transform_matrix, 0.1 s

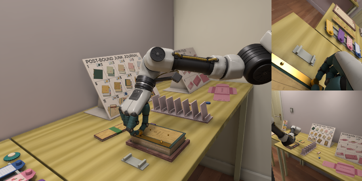R 496 -337 820, 0 0 -100, 70 72 0, 3, tips 18 33 107, 18 58 108, 6 44 65, -10 43 57, -22 41 52. Base. Camera 541 181 1092, -8 -97 -25, -99 10 -5
matrix: -0.718 0.696 0.001 0.496 0.696 0.718 0.001 -0.337 0.000 0.002 -1.000 0.820; gripper: 0.003; thumb: 0.018 0.033 0.107; index: 0.018 0.058 0.108; middle: 0.006 0.044 0.065; ring: -0.010 0.043 0.057; little: -0.022 0.041 0.052
base: 0.000 0.000 0.000

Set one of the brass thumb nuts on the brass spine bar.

matrix: -0.718 0.696 0.002 0.495 0.696 0.718 0.001 -0.337 -0.001 0.002 -1.000 0.816; gripper: 0.000; thumb: 0.018 0.036 0.105; index: 0.019 0.054 0.106; ring: -0.011 0.043 0.057
